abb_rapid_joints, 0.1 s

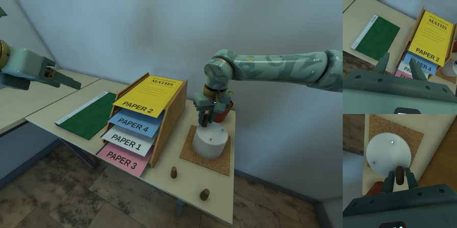R joints 123 45 -106 108 -109 99 -148, 512 -201 137, 0 1 -100, 3 100 1, 31. L joints 96 52 -43 120 -147 122 -3, 552 231 315, 62 -19 -76, -31 -95 -2, 55. Torso joints 191. Base. Head -9 43. Camera 217 -14 468, 73 -12 -68, -16 -99 0
T_ROB_R: MoveAbsJ [123.3,44.7,-105.7,108.1,-109.1,99.5,-148.1], vmax, fine, tool0;
T_ROB_R: g_MoveTo 30.9;
T_ROB_L: MoveAbsJ [96.3,52.1,-43.1,120.3,-147.5,122.3,-2.5], vmax, fine, tool0;
T_ROB_L: g_MoveTo 55.1;
Set_torso [190.6];
Set_base [0.0,0.0,0.0];
Set_head [-9.4,42.6];

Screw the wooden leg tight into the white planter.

T_ROB_R: MoveAbsJ [123.4,44.8,-105.6,108.2,-109.1,99.5,-148.0], vmax, fine, tool0;
T_ROB_R: g_MoveTo 0.0;
